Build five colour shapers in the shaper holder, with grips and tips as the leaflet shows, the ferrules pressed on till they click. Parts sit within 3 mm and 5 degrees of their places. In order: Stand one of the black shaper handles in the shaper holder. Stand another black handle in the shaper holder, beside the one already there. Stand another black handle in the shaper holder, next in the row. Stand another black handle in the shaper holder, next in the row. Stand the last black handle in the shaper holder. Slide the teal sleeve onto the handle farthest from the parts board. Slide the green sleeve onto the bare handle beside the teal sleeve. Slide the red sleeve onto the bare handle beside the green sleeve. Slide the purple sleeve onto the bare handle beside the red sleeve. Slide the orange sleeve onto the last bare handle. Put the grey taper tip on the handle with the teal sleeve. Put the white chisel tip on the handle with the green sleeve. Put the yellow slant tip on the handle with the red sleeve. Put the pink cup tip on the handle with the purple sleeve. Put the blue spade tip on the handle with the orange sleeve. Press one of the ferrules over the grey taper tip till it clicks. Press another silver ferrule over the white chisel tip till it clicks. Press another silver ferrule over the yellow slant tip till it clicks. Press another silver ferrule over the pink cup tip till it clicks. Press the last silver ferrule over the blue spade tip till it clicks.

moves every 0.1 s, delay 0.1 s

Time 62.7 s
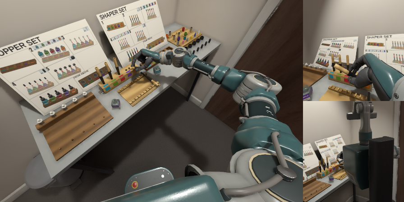C556 R477603372423558474442453567012t515528624i524555626m506555626r490541559l479541554e585579311

R492494504489515506500
R491494504489515506500
R491493504488515506500
R491494504488515506500
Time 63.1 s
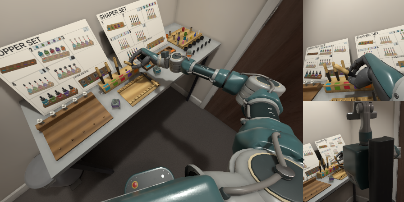C556 R474601375413547483463461584012t515528624i524555626m506555626r490541559l479541554e587579310

R490493505488515505500
R489494505488515505500
R489494506487515504500e494492507
R489496506487515504500e491497507
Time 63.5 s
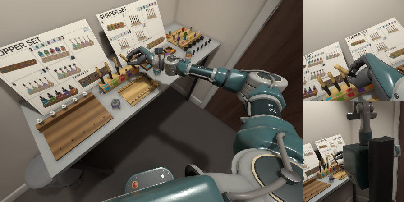C556 R470598378408538495485475596012t515528624i524555626m506555626r490541559l479541554e586575312

R489496506487515503500e489500507
R488496507487515504500e486503508
R487497509486515504500e484504509
R486498510486515504500
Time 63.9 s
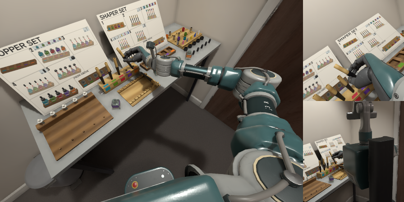C556 R466597381406533508506493600012t515528624i524555626m506555626r490541559l479541554e582575314

R486499511488514503500
R487501511490512503500t502508498i499495499r499501500e479511507
R491503508493508502500e484514503
R496502503497504501500e492510500
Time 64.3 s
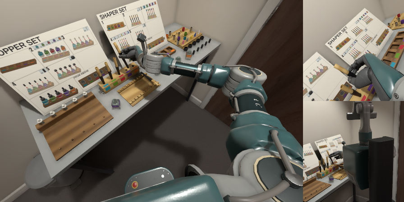C556 R461596386407531520525511596012t515528624i525555626m506555626r490541559l479541554e574577318

R499500500e498503500
hold
hold
hold
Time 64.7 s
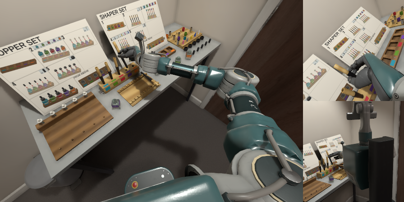C556 R460597388408531523528514595012t515528624i525555626m506555626r490542559l479541554e572579318

hold
R499504499499502502500
R500509500499505503500e495517495
R499512501499506503500e493523493
R499510501499505503500e493520494
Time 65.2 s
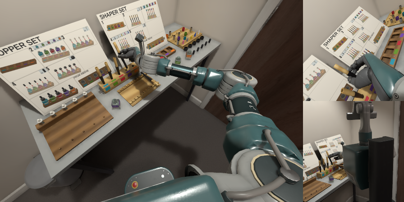C556 R460599388408529525531516594012t515528624i525555626m506555626r490542559l479541554e571582317

R498507502e494512497
R497504502
R495502502
R495503502
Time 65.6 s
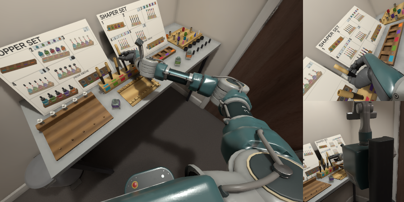C556 R460602389408527529534518592012t515528624i525555626m506555626r490542559l479541554e569588316

R494503503
R494503503
R496502501
R500502499e499505498
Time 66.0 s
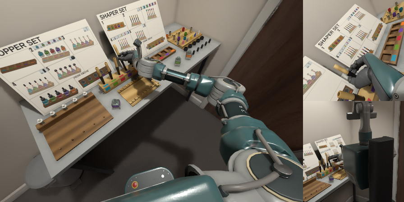C556 R458603391408527529534518592012t515528624i525555627m506555625r490542559l479541554e567589317

Re500506497
R500501498
hold
hold
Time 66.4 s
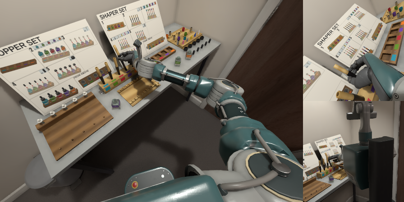C556 R458604391408527529534518592012t515528624i525555627m506555625r490542559l479541554e566591316

hold
R503498495503500503500e503512492
R507498492505500506500e506525483
R510500490507500508500e505534476
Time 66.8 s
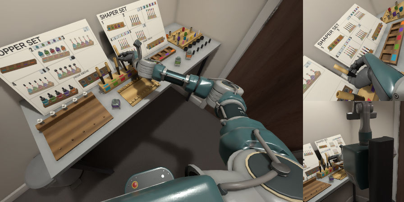C556 R458604391408525529534517593012t515528624i525555627m506555625r490542559l479541554e567592315

R509500491508500510500e500538472
R507503491510500512500e493544465
R507506491511500513500e486548460
R507510492509500511500e482544461
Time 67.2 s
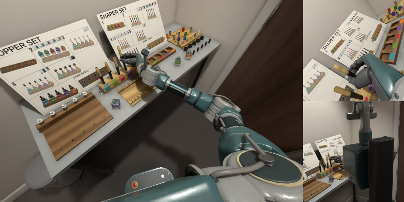C556 R462603387405510531532511594012t515528624i525555626m506556626r490542559l479541554e567607304

R506513494506500507500e482534468
R503514497503500501500
R500514498500500496500
R499510499498499492500
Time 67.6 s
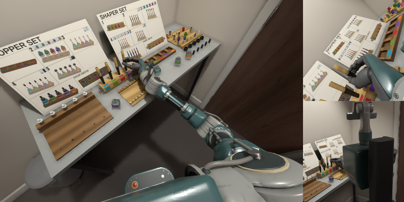C556 R464607386405498531531506595012t515528624i525555626m506556626r490542559l479541554e562620292

R499506499497499491500
R500502500498499493500
hold
hold
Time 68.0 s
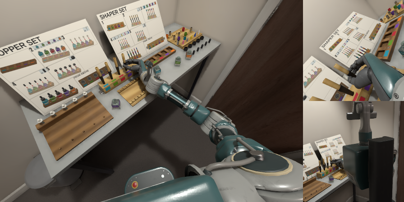C556 R464611386405508530530505595012t515528624i525555626m506556626r490542559l479541554e566615296

hold
Rt501504499i499497499m500498499
R499500499499500500500t499500500i500499500m500500501
Rt500499500i500501500m500501500
Rt500499500i500502500m500502500
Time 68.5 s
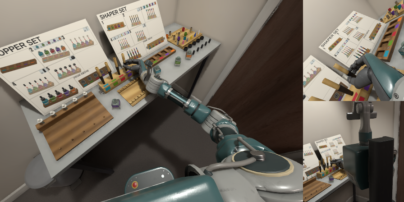C556 R464611386405509529530506595014t516527625i525555627m507556626r490542559l479541554e566614297

Rt500498500i500503500m500503500
Rt500497500i500503500m500503500
Rt500493499i499511499m500510499r500500502l500500502
Rt500496500i499511499r500500503
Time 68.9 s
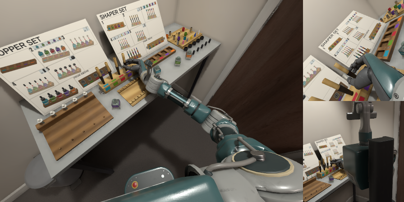C556 R464611386405509529530506595020t516525625i525559627m507560626r490542559l479541554e566614297

Rt499500500i499508499r500501503
Rt499504500i500502500r500500502l500500502
Rr500500502
Rr500500502l500500502
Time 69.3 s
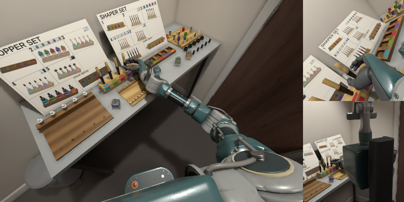C556 R464611386405509529530506595029t515524624i524568626m507568625r490542563l478541557e566614297

Rt500501500r500500502
R500500498r500499501
R507499496r500499501l501499501
R517497493501500500500i500499500m500499500r500499501
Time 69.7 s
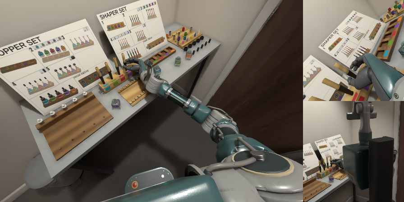C556 R464611386405509529530506595027t515525624i524568626m507568625r490541565l478540558e566614297

R520496493503497499500t500502500i500497500
R515497495505493497500t500500501i500499500
R509498498508489494500t500501500
R506498499510487492500
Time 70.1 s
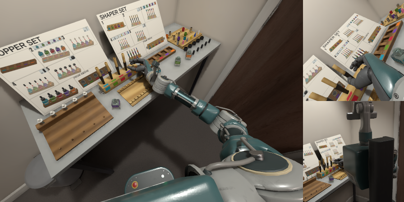C556 R471610384404511524524501597025t515526625i524566626m507567625r490540566l479540559e573612295

R506497498511485492500
R506497498511484492500
R507497498512484491500
R506497498512485491500
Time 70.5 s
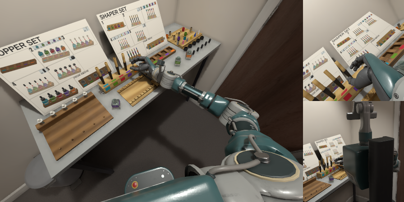C556 R473610383402519506503484599025t515527624i524567626m507567625r490540566l479540559e580603300

R505497497511485491500
R505497497511485491500
R505497498511484492500
R505498497511484492500e497486511
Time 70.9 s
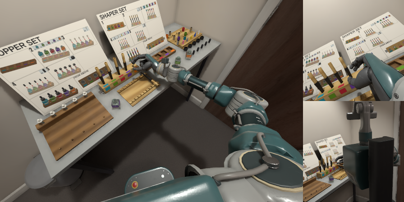C556 R476610381406532490480469593025t515527624i524567626m507567625r490540566l479540559e583593305

R504497497511485491500e495488510
R504497497511485491500e494488511
R504497497511485491500
R504498497511484492500
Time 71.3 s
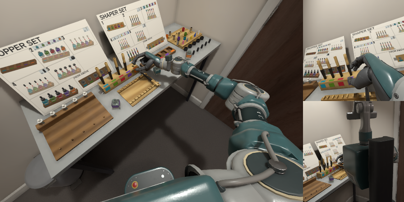C556 R478610380414545476457460581025t515527624i524567626m507567625r490540566l479540559e582588309

R504497496511484492500
R504497496511485492500
R504498496511485491500
R504498496512485491500
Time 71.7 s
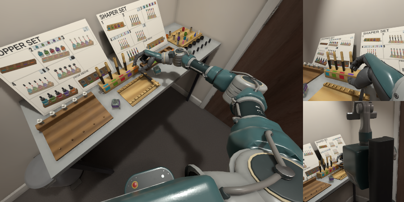C556 R481609379426558467436455562025t515527624i524567626m507567625r490540566l479540559e578583314

R504498496511484491500
R503498495511484492500
R503498496511485492500
R503499495511485492500
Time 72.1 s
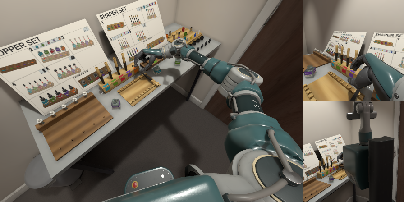C556 R483609377441572463420455539025t515527624i524567626m507567625r490540566l479540559e574578318

R504499495511485491500
R504499495511484491500
R504500495511484491500
R503500495511484492500
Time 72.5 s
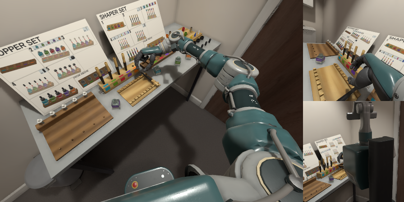C556 R486610376458584464409461514025t515527624i524567626m507567625r490540566l479540559e569573322

R503501494511485492500
R504500494511485492500
R504501494511485491500
R504502495511484491500
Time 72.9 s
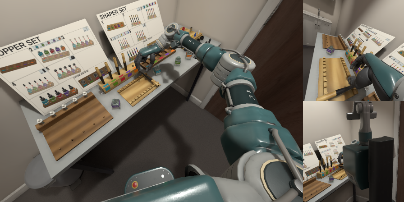C556 R488611374475592471405471489025t515527624i524567626m507567625r490540566l479540559e564569324

R504502495511484491500
R504502494511485492500
R504502494512485492500
R504504493512484492500
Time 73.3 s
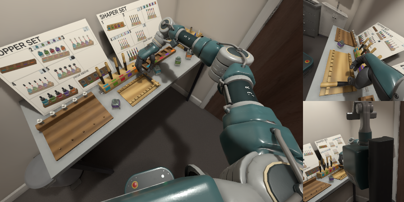C556 R491612373492598482407486465025t515527624i524567626m507567625r490540566l479540559e561565326

R504504494511484491500
R504506493511485491500
R504506494511485492500
R505507493511485492500
